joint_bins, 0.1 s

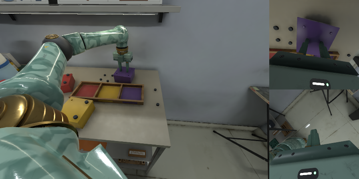R joints 121 130 -86 126 -112 99 -43, 293 -531 123, 50 9 -86, 16 -99 -1, 0. L joints 116 65 -104 77 130 -108 74, 541 483 73, 1 0 -100, 46 -89 0, 36. Torso joints 234. Base. Head 42 43. Camera 172 54 414, 54 49 -68, 67 -74 0

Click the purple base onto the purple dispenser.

128 128 128 128 128 128 128 0 127 128 128 128 127 129 127 83 128 128 128 128 128 128
